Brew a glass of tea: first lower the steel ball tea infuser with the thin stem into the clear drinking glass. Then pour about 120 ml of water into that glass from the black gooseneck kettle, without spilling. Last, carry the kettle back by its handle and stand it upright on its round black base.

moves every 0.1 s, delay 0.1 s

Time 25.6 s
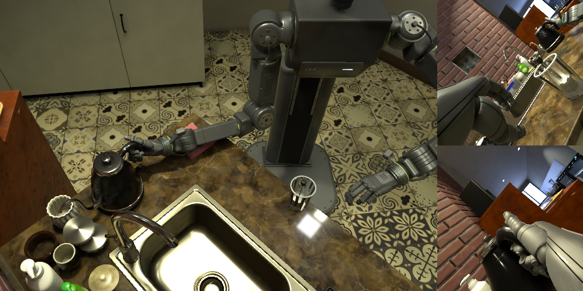C551 R433731418466483408409481537000t558579566i519540564m505531551r490530552l476535556e533753485 L591735387455583468581553525032t513483605i519438605m505438605r492466555l482468550e687709451

Rr500502495
R501498501i500499495l500500498
R500492501500499501500
R500484501498499502500i500499495r499502495l500500498
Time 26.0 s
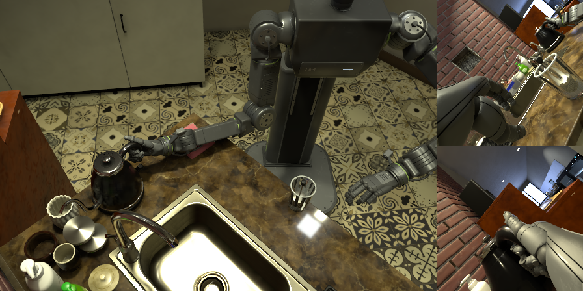C551 R433731418465483408409481537000t558579566i519539564m505531550r491529550l476535555e533753485 L591735387455584468581553525032t513483605i519438605m505438605r492466555l482468550e687709451

R499476501497498502500
R500470502497497503500i500499494r500502495l500500498
R501465502496497503500r500502495l500500498
R502462503496496503500t496502499r500502495l500500498
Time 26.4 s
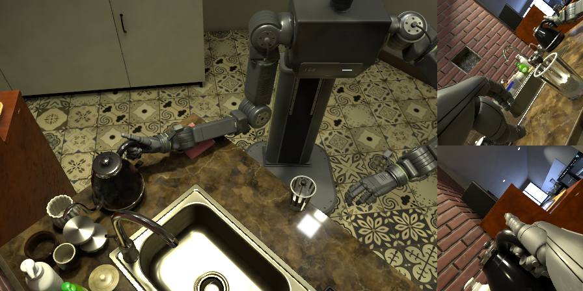C551 R432725418467481407409481536000t554580567i518537564m505530550r491528548l476534554e527754491 L590735387455584468581553525032t513483605i519438605m505438605r492466555l482468550e688709451

R502457502496495503500t495502499i500500493r499502495l500500498
R502457501496494503500t495502499r499503495l500500498
R502462501496494503500t495502499i500500493r499503495l500500498
R503470501497495502500
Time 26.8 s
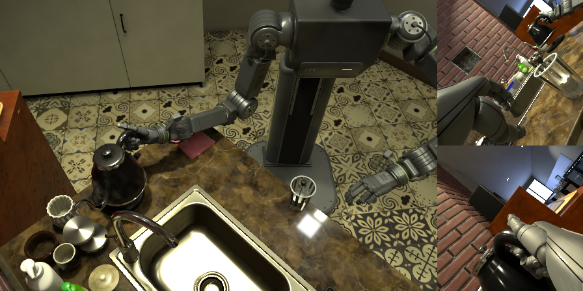C551 R432714418472479406407480532000t549582566i518536563m505530549r490527547l476534553e518753499 L590735387455584468581553525032t513483605i519438605m505438605r492466555l482468550e688709451

R503479501r500503495l500500498
Rt498501500r500503495
Rm499504497l500500498
Rr499503495
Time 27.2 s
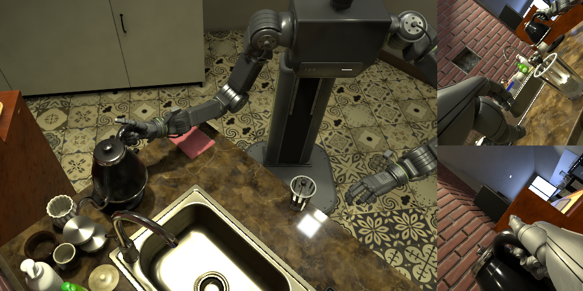C551 R432709418476478405406480529000t546584566i518535563m505529548r491526545l476534552e510751505 L590735387455584468581553525032t513483605i519438605m505438605r492466555l482468550e688709451

R502495502r499503495
Rl500500498
R505495505498498501500i500501493
R511496511498495501500
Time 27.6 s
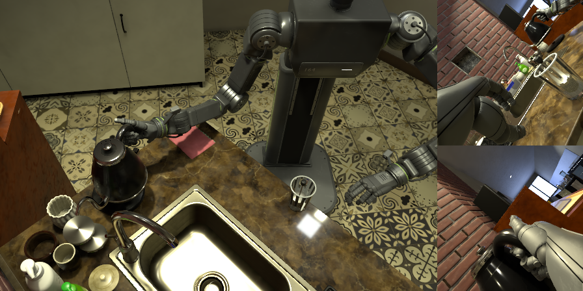C551 R432709418476478405406480529000t546584566i518535562m505529548r490526544l476533552e510751505 L590735387455584468581553525032t513483605i519438605m505438605r492466555l482468550e688709451

R519497519497491502500
R526498527497488502500e506496542
R533499533497484502500e509492551
R538500537497481501500e513489555
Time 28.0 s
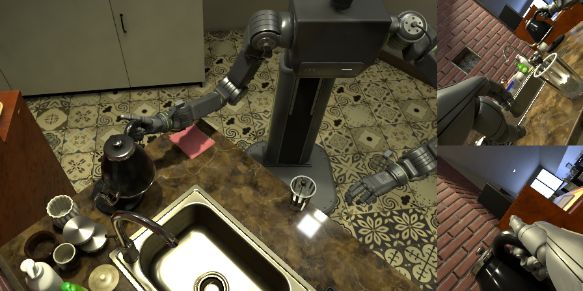C551 R438710423485478404404480520000t546584566i518535562m505529548r490526543l476533552e510750514 L590735387455584468581553525032t513483605i519438605m505438605r492466555l482468550e688709451

R542500538497478501500
R544501537497476501500
R544501533497475501500
R543501527498475501500
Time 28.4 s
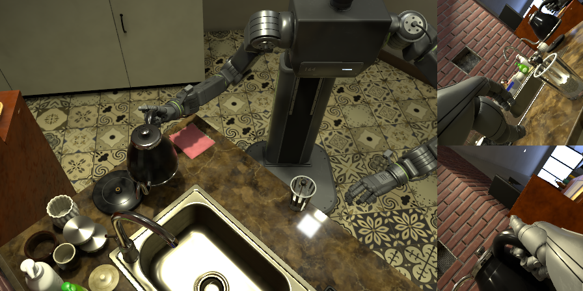C551 R454711436510478403402480494000t546584566i518535562m505529548r490526543l476533552e515744537 L590735387455584468581553525032t513483605i519438605m505438605r492466555l482468550e687709451

R540501520498474501500
R537501512498474502500i500501493
R533501504498474501500l500500498
R530502498498474501500
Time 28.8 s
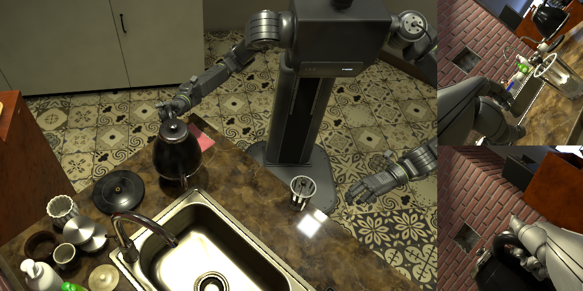C551 R467713440537479410408479467000t546584566i518535562m505529548r490526543l476533552e516739546 L590735387455584468581553525032t513483605i519438605m505438605r492466555l482468550e687709451

R528501493499474501500
R527502490499474501500l500500497e480500490
R527501489499474501500e483506483
R526501488499474500500e485509478
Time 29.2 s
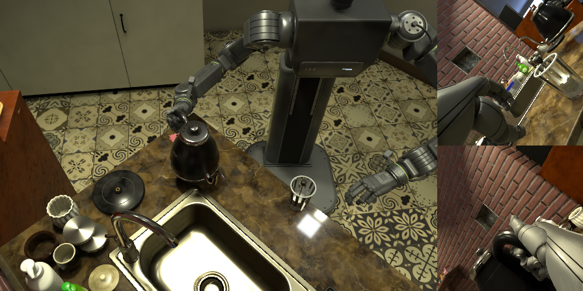C551 R476714437561480423421479442000t546584566i518535562m505529548r490526543l476532552e510737545 L590735387455584468581553525032t513483605i519438605m505438605r492466555l482468550e687709451

R526501488499474500500
R526501488500474500500
R527501488500475500500
R527501488500475500500
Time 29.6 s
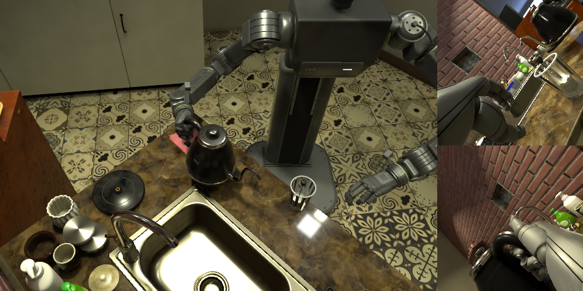C551 R485716434580482444441479422000t546584566i518535562m505529548r490526543l476532552e503738539 L590735387455584468581553525032t513483605i519438605m505438605r492466555l482468550e687709451

R527501488500475500500
R526501488499477500500
R524501489500480501500
R522500490501484503500
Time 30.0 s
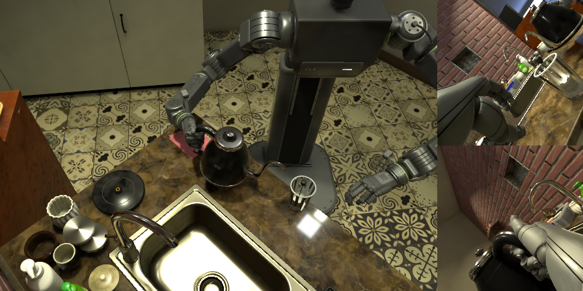C551 R494717430593483466463480409000t546584566i518535562m505529548r490526543l476532552e495737532 L590735387455584468581553525032t513483605i519438605m505438605r492466555l482468550e687709451

R519499492502489505500e482494488
R515498495502494506500e486493494
R510497498e491495498
R506497500500499502500
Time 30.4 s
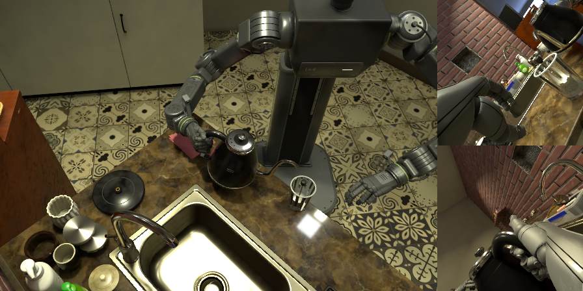C551 R498718428596490475473480406000t546584566i518535562m505529548r490526543l476532552e490736530 L590735387455584468581553525032t513483605i519438605m505438605r492466555l482468550e687709451

hold
hold
R501496501498501498500
hold
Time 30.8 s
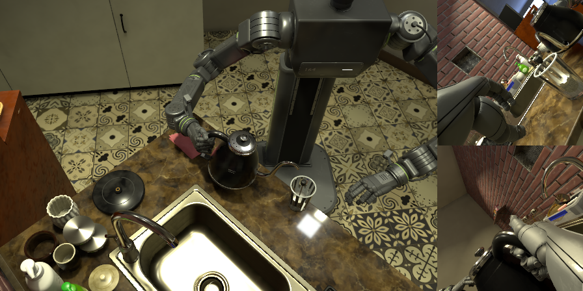C551 R499718428597492475474480405000t546584566i518535562m505529548r490526543l476532552e489734530 L590735387455584468581553525032t513483605i519438605m505438605r492466555l482468550e688709451

hold
hold
R502497502499500498500
hold
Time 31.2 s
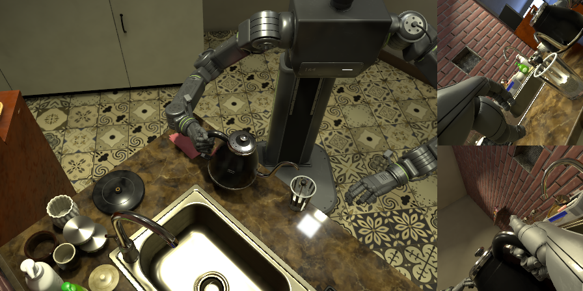C551 R499718428596491475473480406000t546584566i518535562m505529548r490526543l476532552e489735530 L590735387455584468581553525032t513483605i519438605m505438605r492466555l482468550e687709451

R503496500500500499500
R505494496500502501500
R507492494502503504500
R509490493503503508500
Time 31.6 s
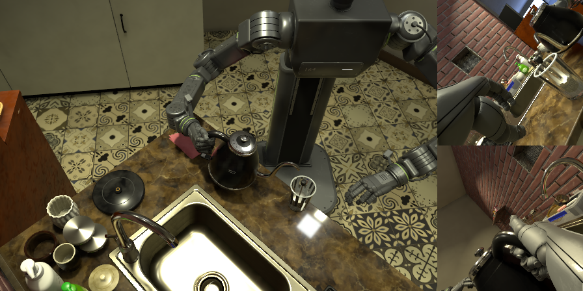C551 R500718426596494473473481406000t546584566i518535562m505529548r490526543l476532552e488734530 L590735387455584468581553525032t513483605i519438605m505438605r492466555l482468550e687709451

R510488494504503511500
R511485496504502512500
R510482498504501512500
R510480499503500510500
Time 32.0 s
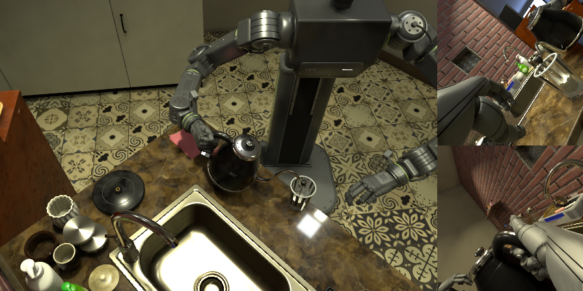C551 R503715424595509471473483405000t546584566i518535562m505529548r490526543l476532552e482728531 L590735387455584468581553525032t513483605i519438605m505438605r492466555l482468550e687709451

R509479499502500509500
R509479499502500508500
R508479499502500508500
R508481499502500507500i501501493e480474497
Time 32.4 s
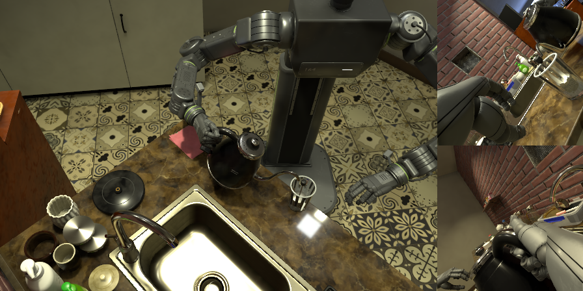C551 R505710423594520472475484405000t546584566i518535562m505529548r490526543l476532552e475720531 L590735387455584468581553525032t513483605i519438605m505438605r492466555l482468550e687709451

R506485500501500505500e485479498
Re491487498
hold
hold
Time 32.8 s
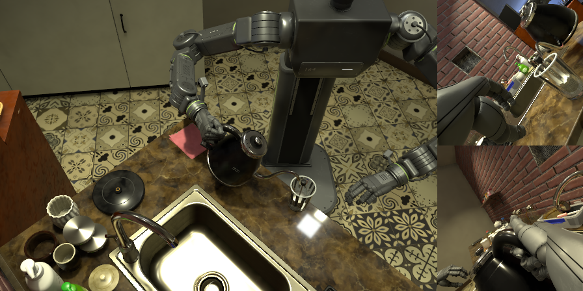C551 R506707423593525473476484404000t546584566i519535562m505529548r490526543l476532552e472715531 L590735387455584468581553525032t513483605i519438605m505438605r492466555l482468550e688709451

hold
hold
hold
hold
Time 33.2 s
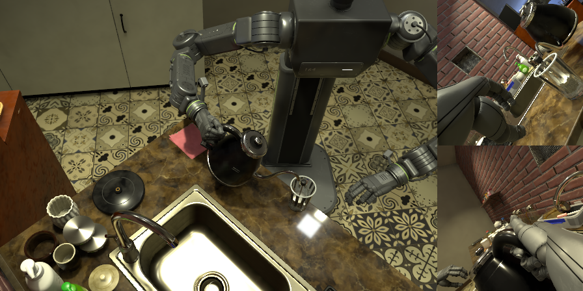C551 R506707423593525472476484404000t546584566i519535562m505529548r490526543l476532552e472715531 L590735387455584468581553525032t513483605i519438605m505438605r492466555l482468550e687709451

hold
hold
hold
hold
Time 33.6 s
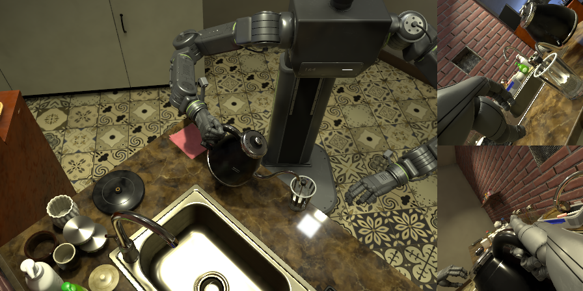C551 R506707423593525472476484404000t546584566i519535562m505529548r490526543l476532552e472715531 L590735387455584468581553525032t513483605i519438605m505438605r492466555l482468550e687709451

hold
hold
hold
hold
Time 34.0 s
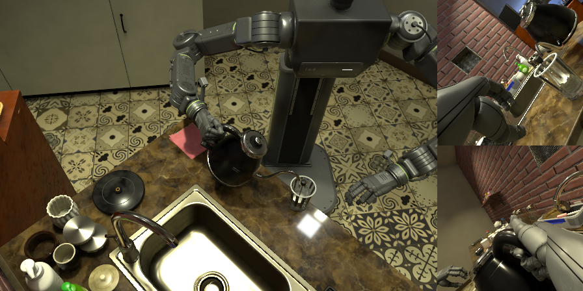C551 R506707423593525472476484404000t546584566i519535562m505529548r490526543l476532552e472715531 L590735387455584468581553525032t513483605i519438605m505438605r492466555l482468550e687709451

hold
hold
hold
hold
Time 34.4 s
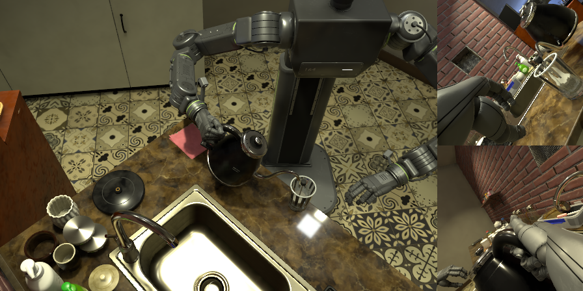C551 R506707423593525472476484404000t546584566i519535562m505529548r490526543l476532552e472715531 L590735387455584468581553525032t513483605i519438605m505438605r492466555l482468550e687709451

hold
hold
hold
hold
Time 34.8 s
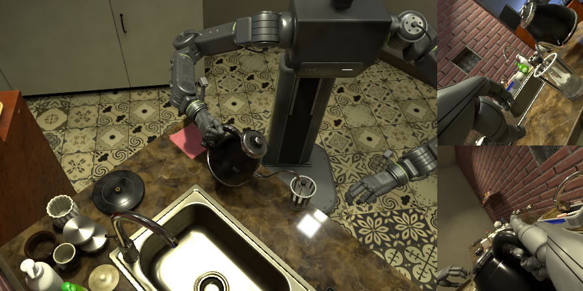C551 R506707423593525472476484404000t546584566i519535562m505529548r490526543l476532552e472715531 L590735387455584468581553525032t513483605i519438605m505438605r492466555l482468550e687709451

hold
hold
hold
hold
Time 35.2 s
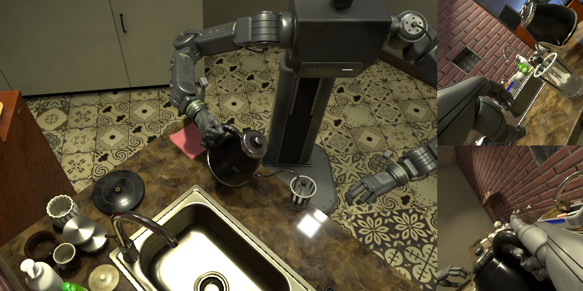C551 R506707423593525472476484404000t546584566i519535562m505529548r490526543l476532552e472715531 L590735387455584468581553525032t513483605i519438605m505438605r492466555l482468550e687709451

hold
hold
hold
hold
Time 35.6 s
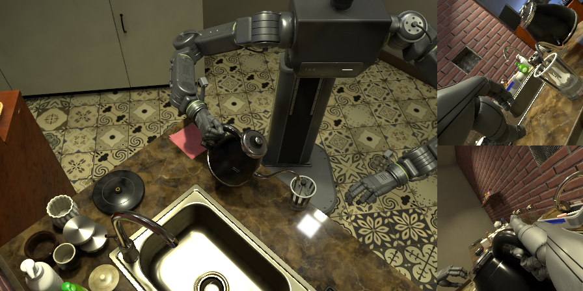C551 R506707423593525472476484404000t546584566i519535562m505529548r490526543l476532552e472715531 L590735387455584468581553525032t513483605i519438605m505438605r492466555l482468550e687709451

hold
hold
hold
hold
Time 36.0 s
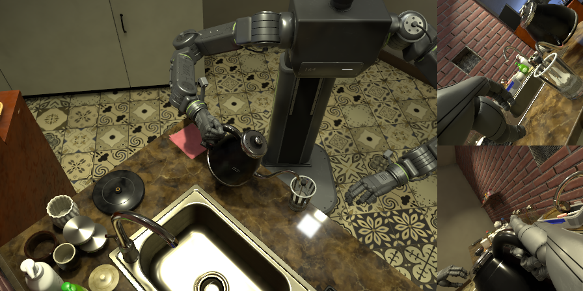C551 R506707423593525472476484404000t546584566i519535562m505529548r490526543l476532552e472715531 L590735387455584468581553525032t513483605i519438605m505438605r492466555l482468550e687709451

hold
hold
hold
hold
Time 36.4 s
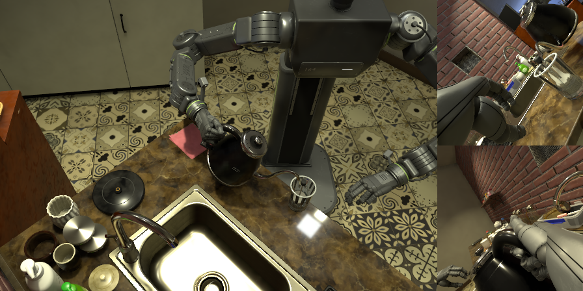C551 R506707423593525472476484404000t546584566i519535562m505529548r490526543l476532552e472715531 L590735387455584468581553525032t513483605i519438605m505438605r492466555l482468550e687709451

hold
hold
hold
hold
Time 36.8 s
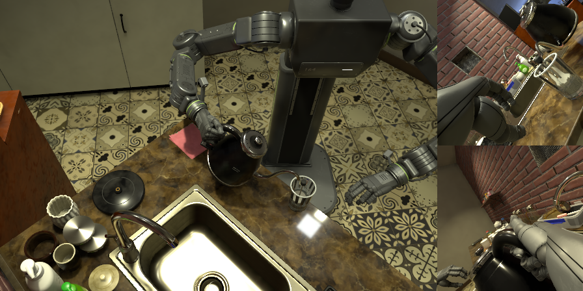C551 R506707423593525472476484404000t546584566i519535562m505529548r490526543l476532552e472715531 L590735387455584468581553525032t513483605i519438605m505438605r492466555l482468550e687709451

hold
hold
hold
hold
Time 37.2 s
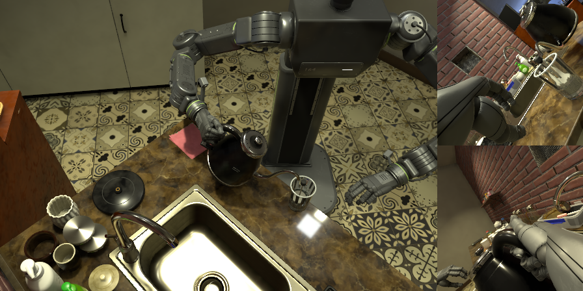C551 R506707423593525472476484404000t546584566i519535562m505529548r490526543l476532552e472715531 L590735387455584468581553525032t513483605i519438605m505438605r492466555l482468550e687709451

hold
hold
hold
hold
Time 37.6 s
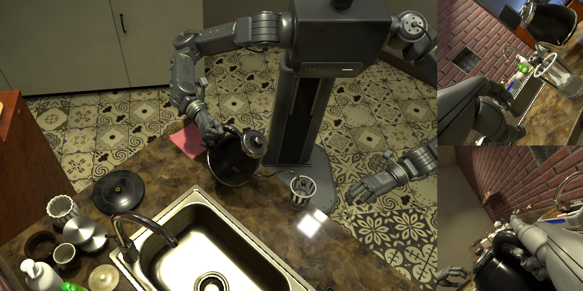C551 R506707423593525472476484404000t546584566i519535562m505529548r490526543l476532552e472715531 L590735387455584468581553525032t513483605i519438605m505438605r492466555l482468550e687709451

hold
hold
hold
hold
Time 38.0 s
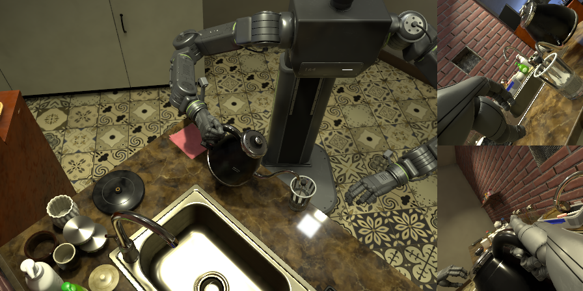C551 R506707423593525472476484404000t546584566i519535562m505529548r490526543l476532552e472715531 L590735387455584468581553525032t513483605i519438605m505438605r492466555l482468550e687709451

hold
hold
hold
Rt501500500
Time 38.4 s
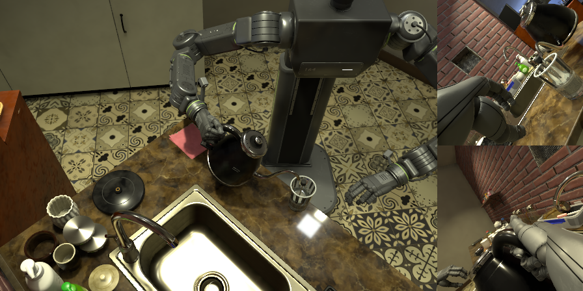C551 R506707423593525472476484404000t546584566i519535562m505529548r490526543l476532552e472715531 L590735387455584468581553525032t513483605i519438605m505438605r492466555l482468550e687709451

Rt502499500
hold
hold
hold
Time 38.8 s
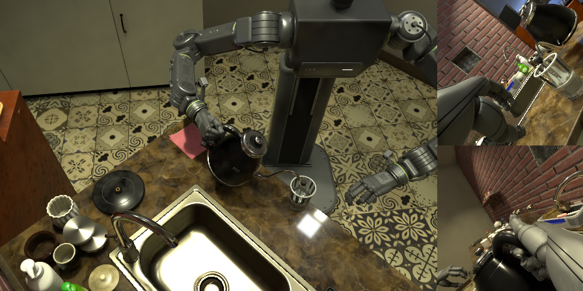C551 R506707423593525472476484404000t548583566i519534562m505529548r490526543l476532552e472715531 L590735387455584468581553525032t513483605i519438605m505438605r492466555l482468550e687709451

hold
hold
hold
hold
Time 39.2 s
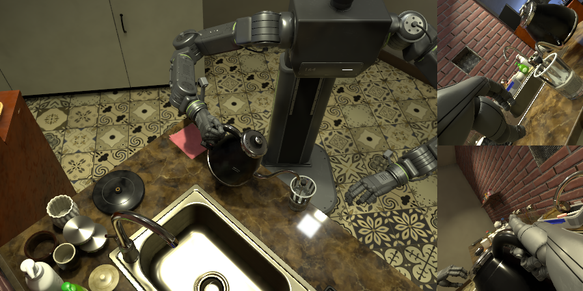C551 R506707423593525472476484404000t548583566i519534562m505529548r490526543l476532552e472715531 L590735387455584468581553525032t513483605i519438605m505438605r492466555l482468550e687709451

hold
Ri500501493
hold
hold
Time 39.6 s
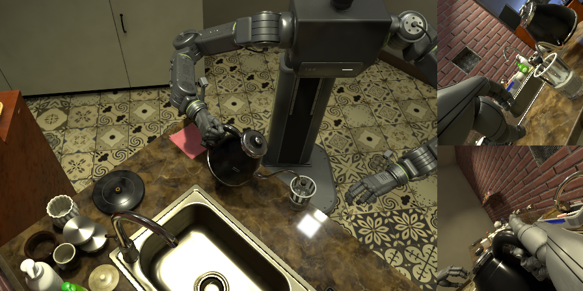C551 R506707423593525472476484404000t548583566i519534562m505529548r490526543l476532552e472715531 L590735387455584468581553525032t513483605i519438605m505438605r492466555l482468550e687709451

R501498502
R498503503498500496500
R495510504497500492500
R491520505495500487500
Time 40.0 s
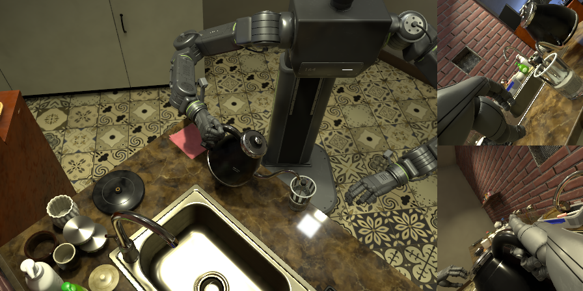C551 R506708423593523472476484404000t548583566i518534562m505529548r490526543l476532552e472715531 L590735387455584468581553525032t513483605i519438605m505438605r492466555l482468550e687709451

R488526506493500483500
R489525506493500480500
R491519505492500480500
R494511504494500483500t499501500
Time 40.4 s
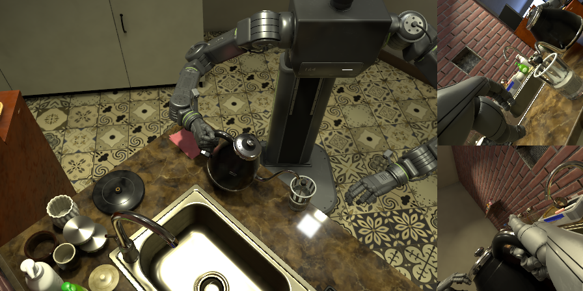C551 R502716424596502471472482406000t548583566i518534562m505529548r490526543l476532552e485731531 L590735387455584468581553525032t513483605i519438605m505438605r492466555l482468550e687709451

R497505504495500487500t498501500
R499501503
R500499502498500495500
hold
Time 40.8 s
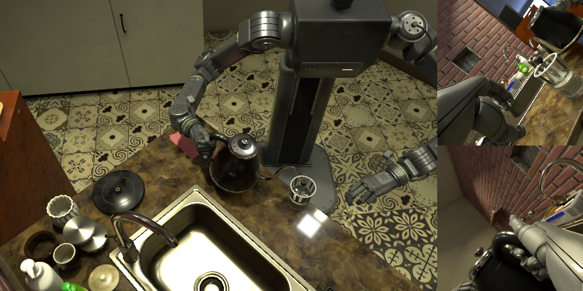C551 R500718425595491471470482406000t547584566i518534562m505529548r490526543l476532552e490735529 L591735387455584468581553525032t513483605i519438605m505438605r492466555l482468550e688709451

hold
hold
hold
hold
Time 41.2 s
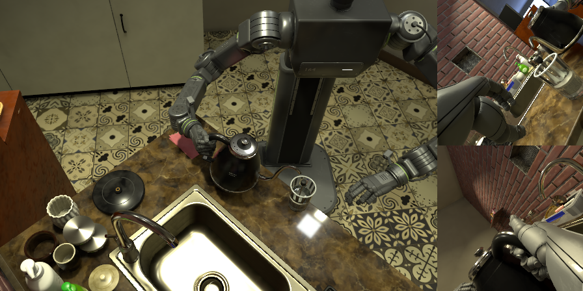C551 R500718425595490471470482406000t546584566i518534562m505529548r490526543l476532552e490735529 L590735387455584468581553525032t513483605i519438605m505438605r492466555l482468550e687709451

hold
hold
hold
hold
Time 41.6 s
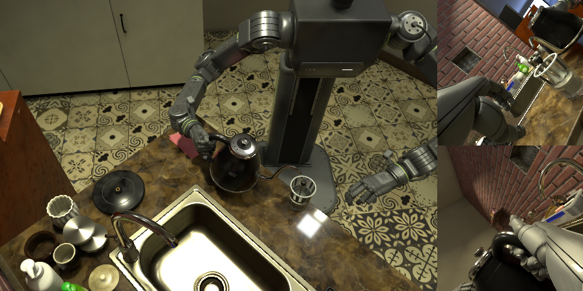C551 R500718425595490471470482406000t546584566i518534562m505529548r490526543l476532552e490735529 L590735387455584468581553525032t513483605i519438605m505438605r492466555l482468550e687709451

hold
hold
R496496504498500496500
R490496506497502493500
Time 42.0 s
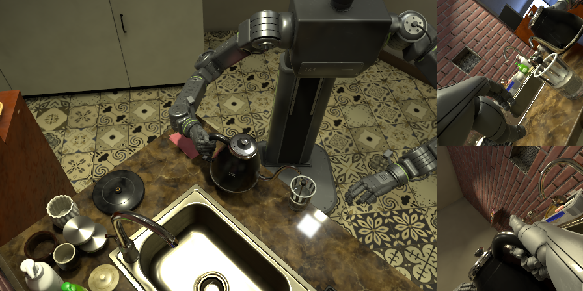C551 R500718425595490471470482406000t546584566i518534562m505529548r490526543l476532552e490735529 L590735387455584468581553525032t513483605i519438605m505438605r492466555l482468550e687709451

R483495508496505492500
R479495510496510492500
R477494511496515494500
R477493513497519495500
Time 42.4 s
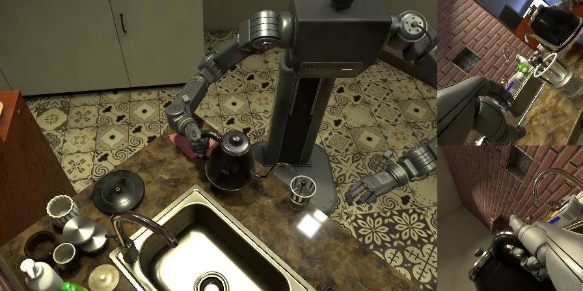C551 R493717427591483463460481410000t546584566i518534562m505529548r490526543l476532552e494738531 L590735387455584468581553525032t513483605i519438605m505438605r492466555l482468550e687709451

R477493513497522496500
R477492513498523497500e524503519
R477492513498524497500
R477492513497525497500
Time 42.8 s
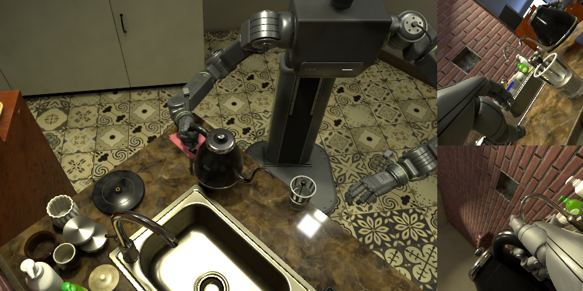C551 R486716430581481445442481421000t546584566i518534562m505529548r490526543l476532552e500739536 L590735387455584468581553525032t513483605i519438605m505438605r492466555l482468550e687709451

R477493513497525497500
R477492512497525497500
R477492512497525497500
R477492512497525497500
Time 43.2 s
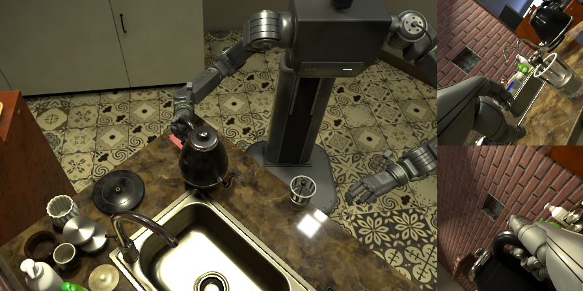C551 R477715433563479425422481440000t546584566i518534562m505529548r490526543l476532552e508740540 L590735387455584468581553525032t513483605i519438605m505438605r492466555l482468550e687709451

R478492511497525498500
R477492510497525498500
R476492508497525498500
R475493506496525498500
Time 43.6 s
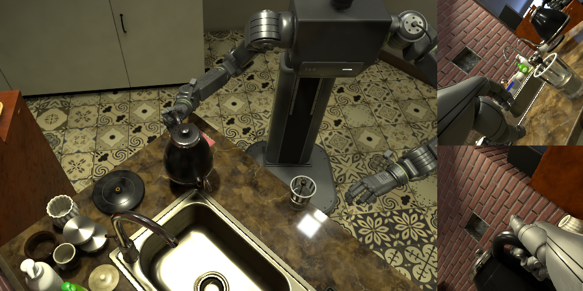C551 R467713437537478410407482467000t546584566i518534562m505529548r490526543l476532552e517742542 L590735387455584468581553525032t513483605i519438605m505438605r492466555l482468550e687709451

R474493501496525499500
R473493497497525499500
R471493492497525499500
R470493489498525499500
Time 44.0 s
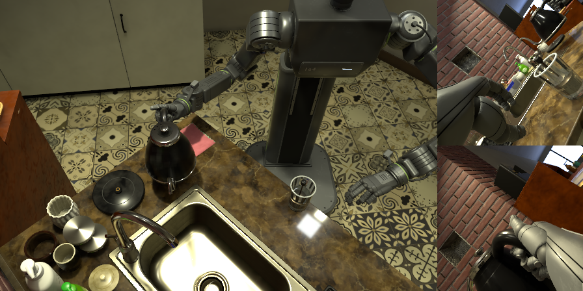C551 R457712436511476403402483493000t546584566i518534562m505529548r490526543l476532552e519745537 L590735387455584468581553525032t513483605i519438605m505438605r492466555l482468550e687709451

R468493485498525500500e497517459
R468493482498525500500e499519450
R467494479498525501500e502520441
R468494478498525501500e502518437
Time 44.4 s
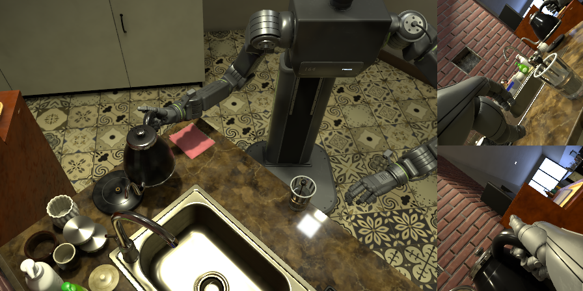C551 R445712431485476404403483520000t546584566i518534562m505529548r490526543l476532552e517749525 L590735387455584468581553525032t513483605i519438605m505438605r492466555l482468550e687709451

R468493478498525501500e498513439
R469494479498524500500e492507445
R472497481498521501500e489503453
R476503484498519501500e487500462
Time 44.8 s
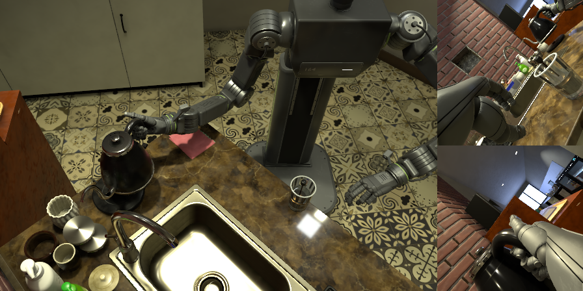C551 R433713425461477411412483544000t546584566i518534562m505529548r490526543l476532552e514752509 L590735387455584468581553525032t513483605i519438605m505438605r492466555l482468550e687709451

R483511488499514502500e488499476
R490517492499510502500e492498486
R495518496e496499493
R499516499e499500497
